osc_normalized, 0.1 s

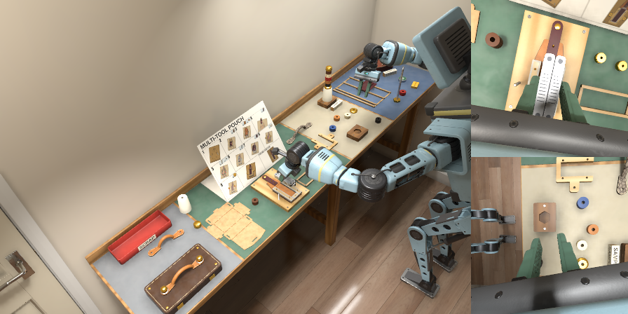R 566 2 1013, -7 36 -93, 98 21 1, 25. L 560 602 915, 38 -1 -92, 0 -100 1, 32. Base. Camera -267 1523 2213, 57 -46 -68, -70 -71 -11

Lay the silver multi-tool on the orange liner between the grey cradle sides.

[0.000, 0.000, 0.000, 0.000, 0.000, 0.000, 0.54, -0.008, 0.001, -0.066, 0.000, 0.000, 0.000, 0.60, 0.000, 0.000, 0.000]
